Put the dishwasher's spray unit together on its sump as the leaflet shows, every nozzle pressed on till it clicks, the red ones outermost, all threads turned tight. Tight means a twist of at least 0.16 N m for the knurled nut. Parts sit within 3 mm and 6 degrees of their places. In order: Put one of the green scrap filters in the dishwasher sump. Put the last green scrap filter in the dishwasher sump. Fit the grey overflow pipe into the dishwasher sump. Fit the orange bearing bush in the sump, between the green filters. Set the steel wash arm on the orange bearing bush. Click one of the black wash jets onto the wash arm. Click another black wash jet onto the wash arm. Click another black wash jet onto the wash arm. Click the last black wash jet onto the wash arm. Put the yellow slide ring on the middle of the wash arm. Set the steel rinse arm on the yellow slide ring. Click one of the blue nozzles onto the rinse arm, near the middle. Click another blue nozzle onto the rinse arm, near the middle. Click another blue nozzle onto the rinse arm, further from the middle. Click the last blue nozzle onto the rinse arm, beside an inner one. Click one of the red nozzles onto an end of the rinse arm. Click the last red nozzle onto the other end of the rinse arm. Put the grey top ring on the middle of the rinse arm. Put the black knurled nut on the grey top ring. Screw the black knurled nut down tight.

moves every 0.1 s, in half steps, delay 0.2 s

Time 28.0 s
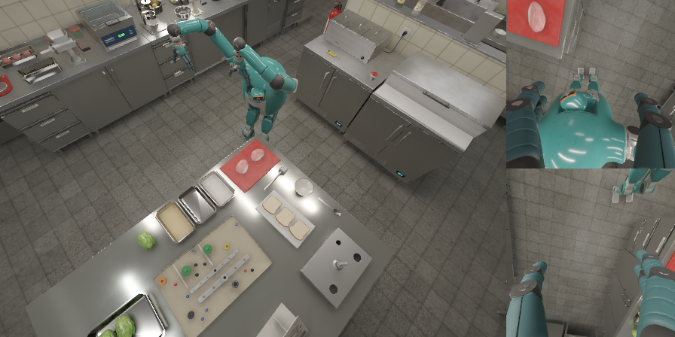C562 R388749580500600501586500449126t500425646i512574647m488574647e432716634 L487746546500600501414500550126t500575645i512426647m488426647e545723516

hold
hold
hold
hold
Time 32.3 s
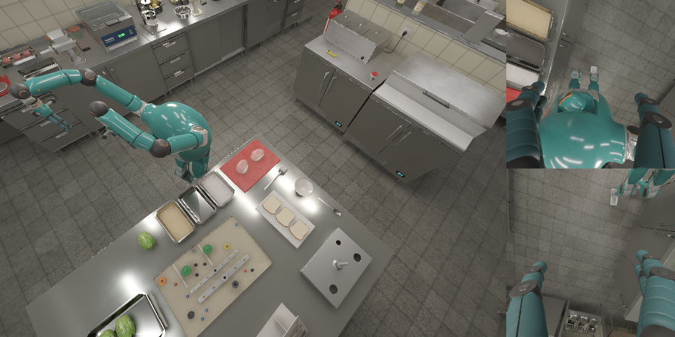C562 R234749444500600501589500455126t500425646i512574647m488574647e272716499 L335746416500600501410500544126t500575645i512426647m488426647e393723388

B535486502
B531487501
B526489501
B522491501
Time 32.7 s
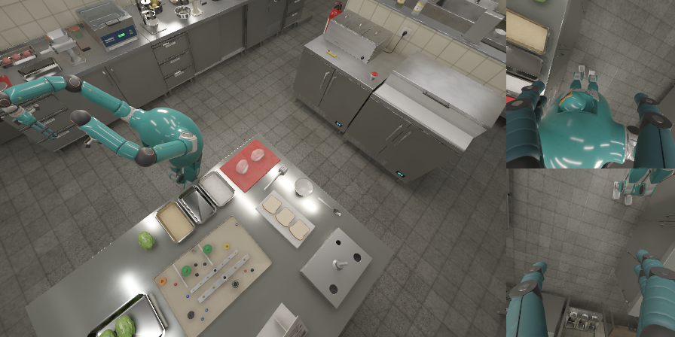C562 R218749429501600501590500456126t500425646i512574647m488574647e258716486 L319746401500600501410500544126t500575645i512426647m488426647e380723376

B517493501
B512495501
B508497500
hold
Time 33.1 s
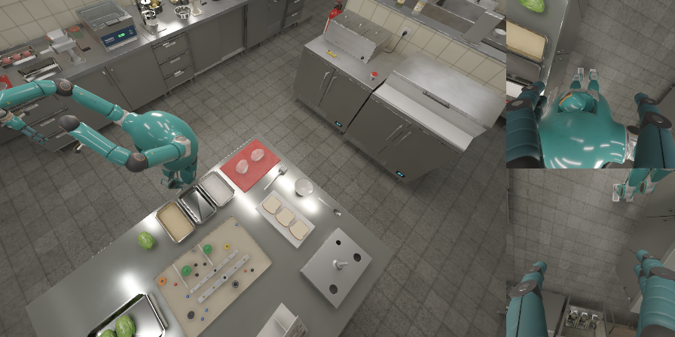C562 R210750421501600501590500456126t500425646i512574647m488574647e250716478 L311746394500600501410500544126t500575645i512426647m488426647e372723369

hold
hold
hold
hold
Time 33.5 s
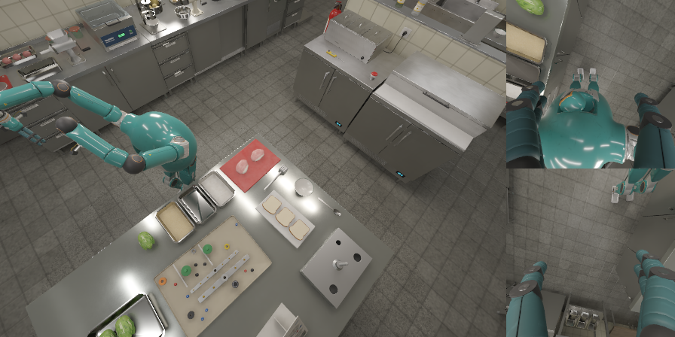C562 R208749420501600501590500456126t500425646i512574647m488574647e248716477 L310746393500600501410500544126t500575645i512426647m488426647e370723367

hold
L508480488
L521460476500496500500
L536462457500482500500
